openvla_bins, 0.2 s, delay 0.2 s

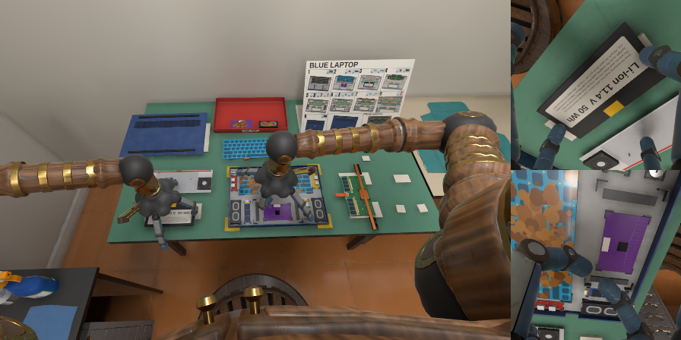R 60 92 828, -2 53 85, -58 69 -44, 18, tips 0 -20 163, 146 0 158, 0 18 162, -146 0 158. L -299 148 831, 0 52 85, -100 2 -2, 143, tips 0 83 180, 116 0 177, 0 -80 179, -116 0 177. Base. Head -10 58. Camera 816, 0 -53 -85

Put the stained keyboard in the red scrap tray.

125 125 131 130 115 107 22 128 128 128 128 128 128 128 128 128 127 128 127 128 128 128 128 128 128 166 128 128 128 128 128 128 128 128 128 128 128 128 128 128 128 128 128
